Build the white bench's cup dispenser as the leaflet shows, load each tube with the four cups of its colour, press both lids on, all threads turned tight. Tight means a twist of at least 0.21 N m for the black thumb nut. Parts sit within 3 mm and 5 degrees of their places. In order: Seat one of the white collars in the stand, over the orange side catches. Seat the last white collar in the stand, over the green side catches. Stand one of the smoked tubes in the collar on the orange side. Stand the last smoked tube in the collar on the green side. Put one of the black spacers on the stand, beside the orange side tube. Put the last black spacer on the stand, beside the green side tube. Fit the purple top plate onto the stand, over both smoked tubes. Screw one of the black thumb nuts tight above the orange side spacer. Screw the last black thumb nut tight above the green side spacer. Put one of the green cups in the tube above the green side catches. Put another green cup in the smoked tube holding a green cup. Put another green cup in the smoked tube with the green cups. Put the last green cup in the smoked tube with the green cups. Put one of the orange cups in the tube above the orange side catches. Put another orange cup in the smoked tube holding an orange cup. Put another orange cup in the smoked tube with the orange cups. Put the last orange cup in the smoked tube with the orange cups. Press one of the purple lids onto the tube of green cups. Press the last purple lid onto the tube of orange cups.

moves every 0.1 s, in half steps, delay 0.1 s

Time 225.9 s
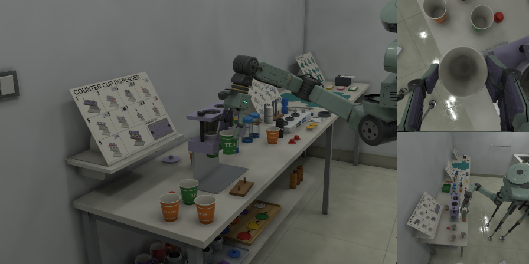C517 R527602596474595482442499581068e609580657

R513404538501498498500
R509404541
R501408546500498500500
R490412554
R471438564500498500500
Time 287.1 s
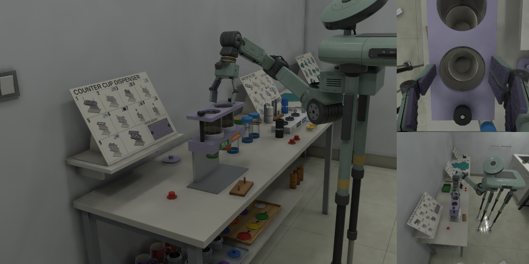C517 R524587650483595473416500554080e590568726

hold
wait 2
R500500500505500498460
R500500500511500494460
R500500500518500488460
R500500500524500484460
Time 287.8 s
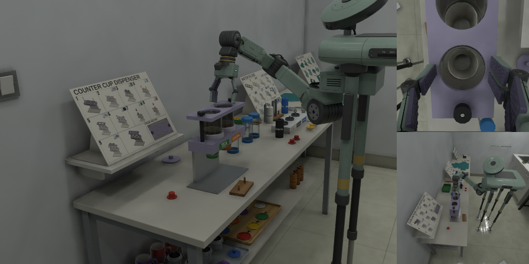C517 R524587650486597478416500554076e589566724

R502500501527500483460
R503500499526500485460
R500500500520500489460
R500498500512506492460
R500500500506534496463e489498491
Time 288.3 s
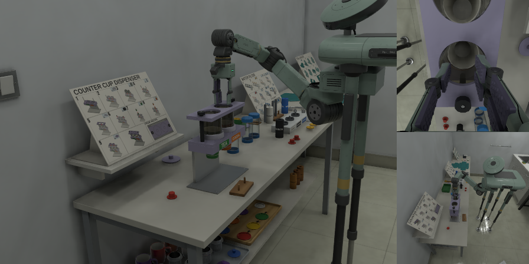C517 R524587651499600498416500554032e583556714

R500500500503568499500e497498497
R500500500500584500500e500502500
R500500500500588500500e502500501
R500500500500588500500e497504501
R500502500500582500500
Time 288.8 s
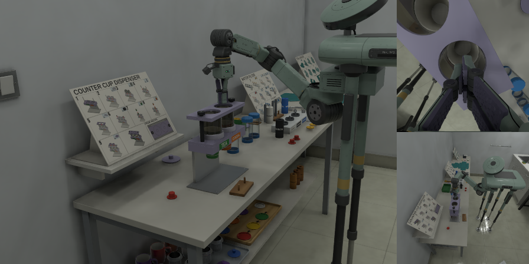C517 R524587650500600500465500594000e582555713

R503516499502550496500
R504532500505518489500
R505548498502502484500e477520499
R507558499504500480500e472526499
R509560499504500480500
